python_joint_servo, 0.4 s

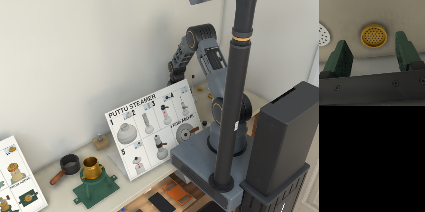R joints 18 49 95 0 36 -22, 521 -146 55, -1 0 -100, -7 100 0, 68. Torso joints 573. Base. Camera -506 782 1040, 63 -50 -60, -63 -77 -2
arm.servo_j([0.307, 0.854, 1.666, -0.001, 0.631, -0.379])
arm.gripper.move(0.068)
torso.move(0.573)
base.move(0.000, 0.000, 0.000)

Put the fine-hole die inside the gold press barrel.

arm.servo_j([0.306, 0.883, 1.651, -0.001, 0.615, -0.375])
